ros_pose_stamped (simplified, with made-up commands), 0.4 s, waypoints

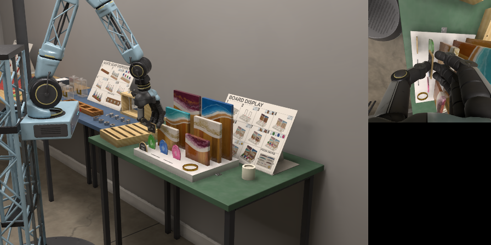R 519 55 164, 14 11 -98, 81 56 18, 0, tips 0 -8 175, 30 20 178, 0 14 177, -30 20 178. Base. Camera 459 -2060 812, 10 95 -29, 99 -10 0
pose: {position: {x: 0.5194, y: 0.0550, z: 0.1642}, orientation: {x: 0.464, y: 0.881, z: 0.084, w: 0.037}}
gripper: {position: 0.0000}
thumb: {thumb_x: 0.0000, thumb_y: -0.0082, thumb_z: 0.1750}
index: {index_x: 0.0303, index_y: 0.0201, index_z: 0.1781}
middle: {middle_x: 0.0000, middle_y: 0.0136, middle_z: 0.1773}
ring: {ring_x: -0.0303, ring_y: 0.0200, ring_z: 0.1779}
base: {forward: 0.0000, left: 0.0000, turn_left: 0.000}

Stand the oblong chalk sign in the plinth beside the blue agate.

pose: {position: {x: 0.5319, y: -0.0064, z: 0.1153}, orientation: {x: 0.464, y: 0.881, z: 0.082, w: 0.039}}
thumb: {thumb_x: 0.0000, thumb_y: 0.0033, thumb_z: 0.1696}
index: {index_x: 0.0303, index_y: 0.0200, index_z: 0.1781}
middle: {middle_x: 0.0000, middle_y: -0.0001, middle_z: 0.1720}
ring: {ring_x: -0.0303, ring_y: 0.0199, ring_z: 0.1779}
